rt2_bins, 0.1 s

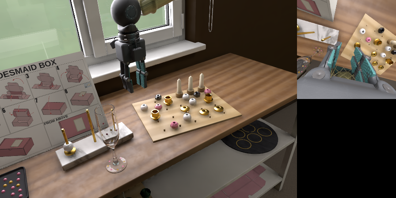R 712 -49 944, 0 0 -100, -29 -96 0, 40. Camera 207 423 1286, 59 -62 -51, -75 -65 -8

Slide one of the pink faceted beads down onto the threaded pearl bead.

0 123 110 128 128 128 127 165
